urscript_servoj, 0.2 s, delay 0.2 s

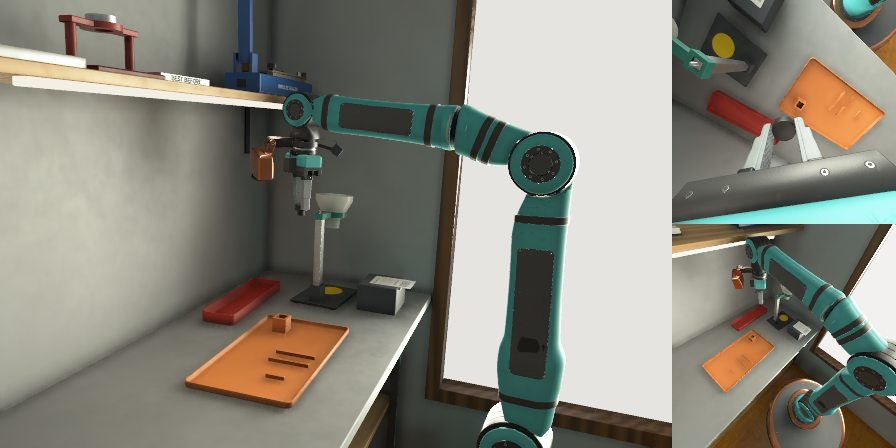R joints -19 -4 90 0 94 -56, 585 175 305, 0 0 -100, -97 25 0, 30. Camera -387 993 503, 71 -68 -19, -69 -72 4
servoj([-0.3290, -0.0686, 1.5662, 0.0002, 1.6401, -0.9844])
rq_move(185)

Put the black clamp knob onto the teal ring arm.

servoj([-0.1415, -0.0074, 1.4466, -0.0099, 1.6962, -0.9815])
rq_move(255)
